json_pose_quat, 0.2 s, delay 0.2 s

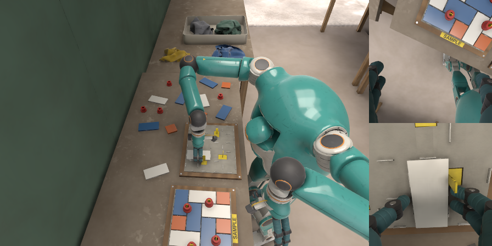R 373 -111 38, 0 0 -100, 38 93 0, 58, tips 0 -39 146, 12 36 147, -12 36 147. L 322 346 284, 0 0 -100, 0 -100 0, 126, tips 0 75 145, 12 -74 147, -12 -74 147. Base. Camera 598 570 995, -16 -67 -72, -96 29 -5
{"right": {"position": [0.373, -0.111, 0.038], "rotation": [0.001, -0.192, -0.981, -0.001], "gripper": 0.058, "thumb": [0.000, -0.039, 0.146], "index": [0.012, 0.036, 0.147], "middle": [-0.012, 0.036, 0.147]}, "left": {"position": [0.322, 0.346, 0.284], "rotation": [0.001, -1.000, 0.000, 0.001], "gripper": 0.126, "thumb": [0.000, 0.075, 0.145], "index": [0.012, -0.074, 0.147], "middle": [-0.012, -0.074, 0.147]}, "base": [0.000, 0.000, 0.000]}

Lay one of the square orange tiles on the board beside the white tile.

{"right": {"position": [0.372, -0.121, 0.097], "gripper": 0.067, "thumb": [0.000, -0.043, 0.146], "index": [0.012, 0.041, 0.147], "middle": [-0.012, 0.041, 0.147]}}
